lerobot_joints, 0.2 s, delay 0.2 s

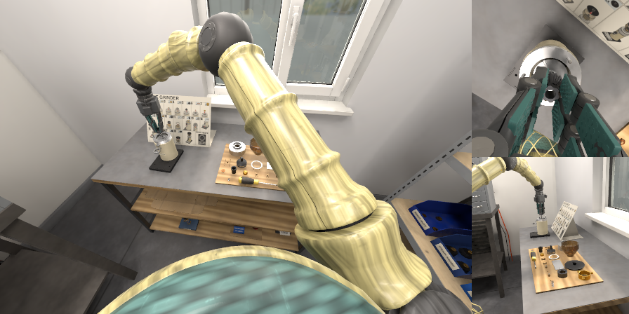R joints 121 -10 38 59 -30 -67 44, 881 186 217, 2 1 -100, -4 -100 -1, 17. Torso joints 614. Camera 129 -21 666, 69 -18 -70, -26 -97 0
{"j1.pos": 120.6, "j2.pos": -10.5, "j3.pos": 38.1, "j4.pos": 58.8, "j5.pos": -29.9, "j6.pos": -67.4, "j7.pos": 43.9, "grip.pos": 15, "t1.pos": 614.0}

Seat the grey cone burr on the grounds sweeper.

{"j1.pos": 121.4, "j2.pos": -12.3, "j3.pos": 34.6, "j4.pos": 58.4, "j5.pos": -25.8, "j6.pos": -66.5, "j7.pos": 58.3, "grip.pos": 12, "t1.pos": 614.1}
